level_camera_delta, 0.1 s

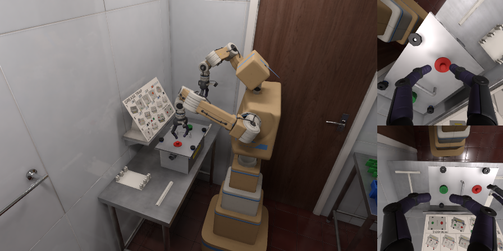R 104 741 1436, 0 100 0, -39 0 -92, 33, tips 0 -25 130, 0 24 130. L -49 895 1237, -1 100 0, -92 -1 -38, 36, tips 0 27 146, 0 -25 147. Base. Camera 1173, 0 55 84, 100 0 0

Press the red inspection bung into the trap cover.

R500500500500500500499i500500500 L512482483500499499501t500500500i500500500 B500500500
